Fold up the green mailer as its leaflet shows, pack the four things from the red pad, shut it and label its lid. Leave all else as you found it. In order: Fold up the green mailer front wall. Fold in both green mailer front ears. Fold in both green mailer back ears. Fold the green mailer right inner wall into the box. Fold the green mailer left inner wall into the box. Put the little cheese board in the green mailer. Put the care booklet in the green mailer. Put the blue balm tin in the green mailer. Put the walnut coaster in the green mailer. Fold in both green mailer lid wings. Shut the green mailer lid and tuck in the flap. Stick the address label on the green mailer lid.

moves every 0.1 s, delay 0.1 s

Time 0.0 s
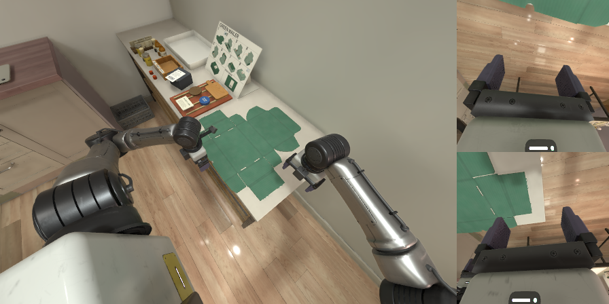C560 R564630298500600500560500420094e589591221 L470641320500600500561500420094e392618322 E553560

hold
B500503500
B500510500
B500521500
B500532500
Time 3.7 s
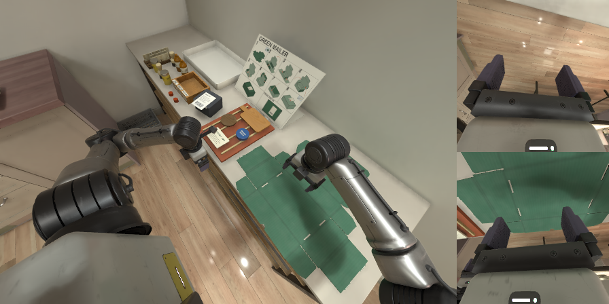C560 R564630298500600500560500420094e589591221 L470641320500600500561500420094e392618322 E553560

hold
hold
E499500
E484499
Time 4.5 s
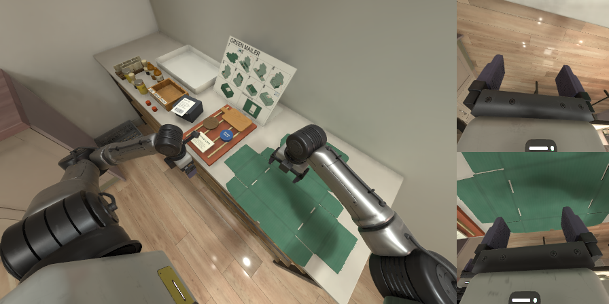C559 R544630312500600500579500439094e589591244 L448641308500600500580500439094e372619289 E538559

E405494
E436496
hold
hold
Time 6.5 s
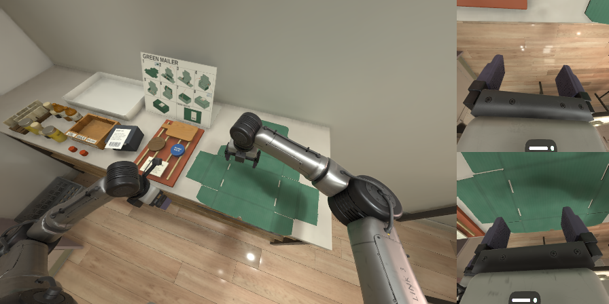C558 R515630321500600500595500470094e580591272 L440641286511599498586490451094e367623252 E518558

L530495501501514494500e514504523
L531494500501515494500e516503525
L532493500501516494500e517500526
L533492499502517494500e518498527
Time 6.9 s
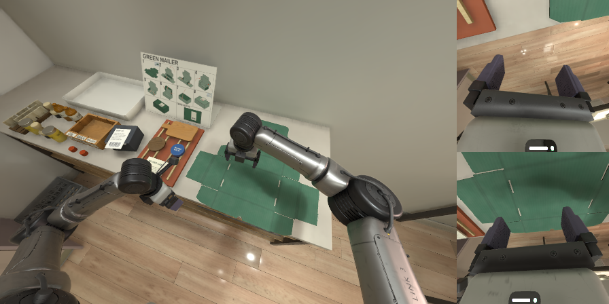C558 R515630321500600500595500470094e580591272 L453639287519598496572483433094e374624263 E518558

L533491498502518495500e518495530
L531491497502519496500e519493530
L529490496503519496500e519491529
L528490495503519497500e519487530
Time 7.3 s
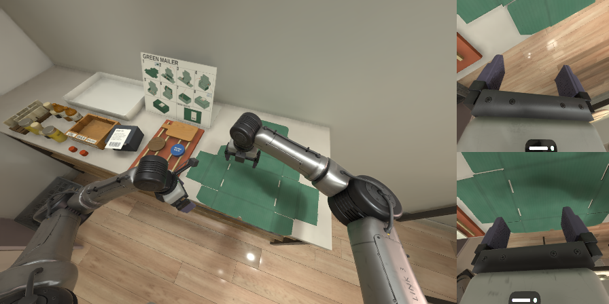C558 R515631321500600500595500470094e580592272 L467635286524597493550481415094e383622276 E518558

L526490494503519498500e520484531
L524490494503519499500e519481530
L521491494504518500500e518479528
L518492494504518501500e518477526
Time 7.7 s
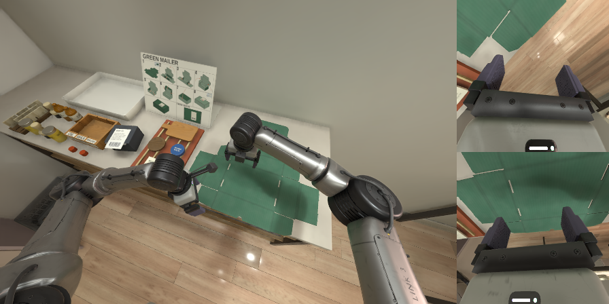C558 R515630321500600500595500470094e580591272 L478631284524597491523485404094e391614289 E518558

L515494494504517502500e517475525
L512494495504516503500e516474523
L509495496504515503500e514473520
L507496498504514504500e513472518
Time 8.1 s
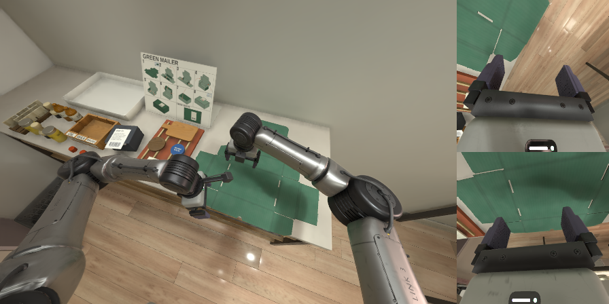C558 R515630321500600500595500470094e580592272 L484628281519598492499492400094e398602299 E518558

L504496498503513504500e511471516
L503496499503512504500e510471514
L501497500504510505500e510474512
L500498501503509505500e511477509
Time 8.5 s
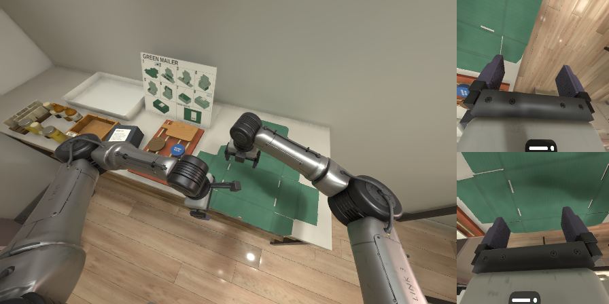C558 R515630321500600500595500470094e580592272 L486627281510599495479497402094e403590306 E518558

L499499501503508504500e509478507
L498499502503506504500e507480506
L497498502502505504500e505481505
L498498502502504503500e503483504
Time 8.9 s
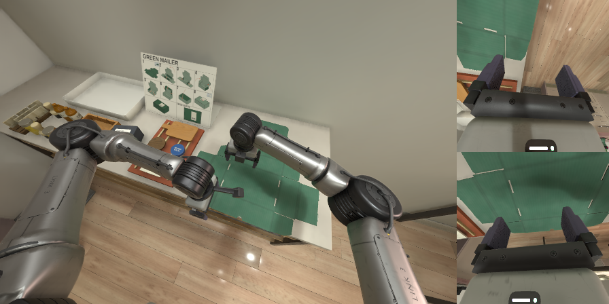C558 R515630321500600500595500470094e580592272 L485626281503600498469499405094e406581308 E518558

L498499502502503502500
L499499501501502502500e503491502
L499500501
L500500501500501501500
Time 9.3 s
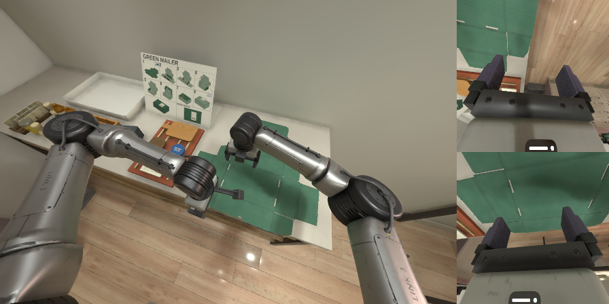C558 R515630321500600500595500470094e580592272 L485626282500600500466500406094e407577309 E518558

hold
hold
hold
R502503502500491500500 L507511495500500500460
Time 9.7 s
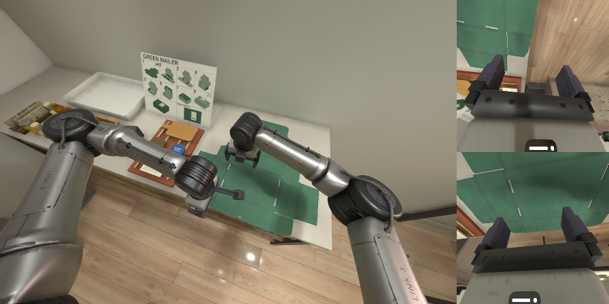C558 R515630321500600500595500470094e580592272 L485626282500600500465500406094e408577309 E518558

R505507503500481500500 L515524490500500500460
R508510503500474500500 L522533487500500500460
R508511503500470500500 L525536485500500500460
R507511504500468500500 L526538484500500499460
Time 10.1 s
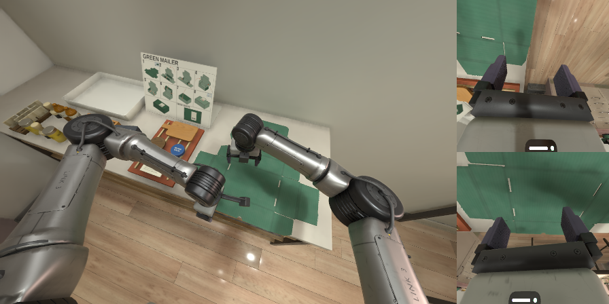C558 R517634322500600500600500500094e581592271 L492637278499600500465500406077e419587311 E518558

R508511504500467500500 L526538484500500499460
R508511504500468500500e504498499 L523534486500500500460
R508511504500468500500e504497499 L518527489500500500460
R508511505500468500500e503499499 L510515494500500499460
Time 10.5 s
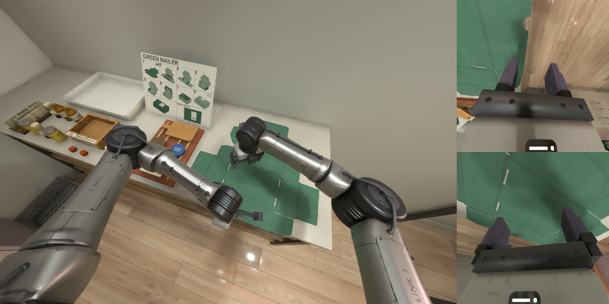C558 R521639324500600500586500552094e582592271 L503653271500600500465500406037e431598310 E518558

R508512504500468500500e503500499 L503505498500500500464
R507514504500468500500
R507516504500469500500
R506523503500474500500
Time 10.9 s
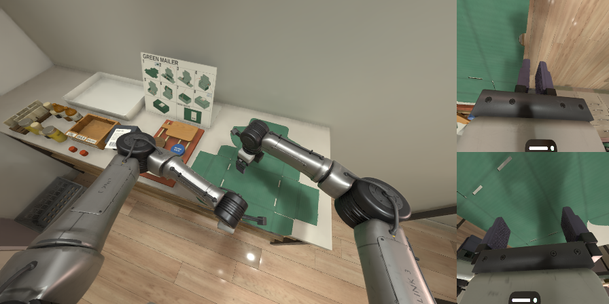C558 R524644326500600500557500582094e583593270 L504655271500600500465500406005e433599310 E518558

R505529502500480500500
R503529501500488500500
R501523501
R500513500
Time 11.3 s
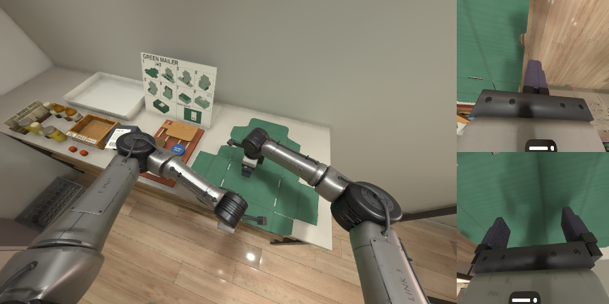C558 R525656326500600499534501594094e582598269 L504655271500600500465500406000e433599310 E518558

hold
R500500500
hold
R500501500 L500501500
R500505500 L500505500
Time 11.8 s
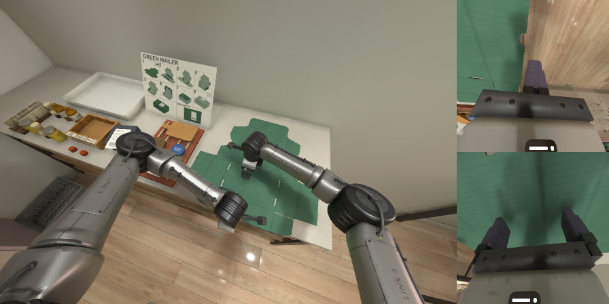C558 R525658327500600500535500594094e582599269 L504655271500600500465500406000e433599310 E518558

R500509500501500500500 L499509499500500499500
R500510500 L499512498
R500510500 L499511498
R500509500 L500507499
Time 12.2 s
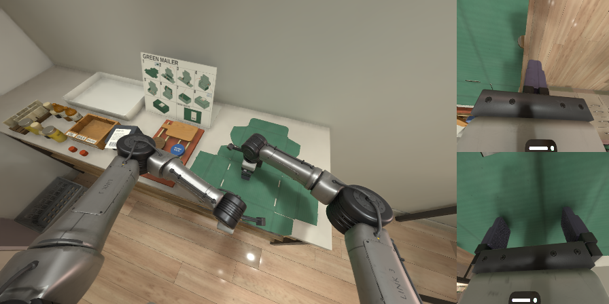C558 R525662327500600500535499594094e581601269 L503659270500600500465500406000e432602309 E518558

R501508500
R500510500
R500512499
R500512498500500500500
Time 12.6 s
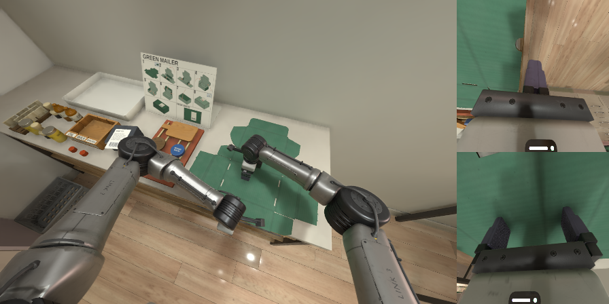C558 R525663327500600500535500594094e580601268 L504660270501600500465500406000e432603308 E518558

hold
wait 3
L499499498
hold
hold
